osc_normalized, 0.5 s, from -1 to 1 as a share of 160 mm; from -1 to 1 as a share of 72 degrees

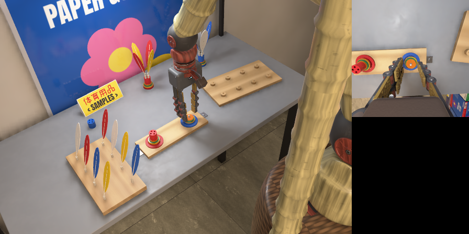R 539 167 63, 1 -1 -100, 29 -96 1, 37. Base. Camera -275 441 873, 69 -20 -70, -34 -94 -7

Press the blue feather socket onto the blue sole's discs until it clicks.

[0.230, 0.548, 0.098, 0.000, 0.000, 0.000, 0.44, 0.000, 0.000, 0.000]
